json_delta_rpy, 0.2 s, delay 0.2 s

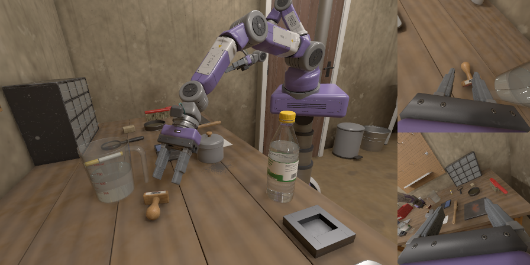R 411 -10 290, 59 77 -24, 72 -63 -28, 94. L 288 822 80, 0 70 -71, 100 7 7, 42. Camera 30 1117 327, 45 -82 -35, -88 -46 -7

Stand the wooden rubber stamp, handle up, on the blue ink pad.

{"left": {"position": {"x": 2.2, "y": 10.7, "z": -4.7}, "rotation": {"roll": 0.5, "pitch": 0.0, "yaw": 0.4}}}
